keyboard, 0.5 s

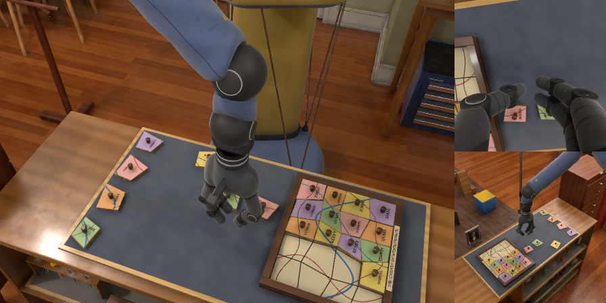R 10 766 521, 0 100 -1, -86 0 51, 13, tips 0 -18 176, 15 17 178, -15 17 178. Base. Camera 1646, 0 74 68, 100 0 0

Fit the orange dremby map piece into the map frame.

> a133 r1 w47 q1 x1
